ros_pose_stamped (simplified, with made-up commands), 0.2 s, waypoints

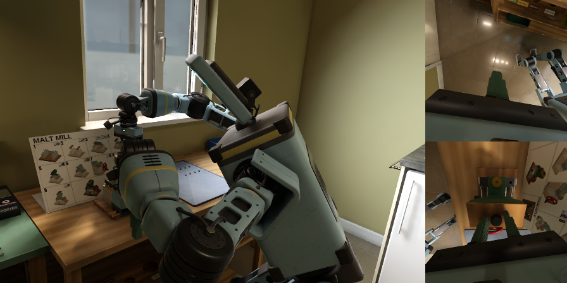R 593 -67 218, 0 0 -100, 95 -31 0, 32. L 339 364 185, 1 0 -100, -52 -85 -1, 0. Base. Camera 32 978 627, 20 -94 -28, -97 -23 7
right_pose: {position: {x: 0.5929, y: -0.0671, z: 0.2180}, orientation: {x: -0.808, y: -0.589, z: -0.002, w: 0.000}}
right_gripper: {position: 0.0315}
left_pose: {position: {x: 0.3392, y: 0.3641, z: 0.1850}, orientation: {x: -0.962, y: 0.273, z: -0.005, w: 0.002}}
left_gripper: {position: 0.0000}
base: {forward: 0.0000, left: 0.0000, turn_left: 0.000}

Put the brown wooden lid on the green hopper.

right_pose: {position: {x: 0.5931, y: -0.0673, z: 0.2180}, orientation: {x: -0.804, y: -0.594, z: -0.001, w: 0.001}}
left_pose: {position: {x: 0.3393, y: 0.3641, z: 0.1851}, orientation: {x: -0.962, y: 0.274, z: -0.002, w: 0.001}}
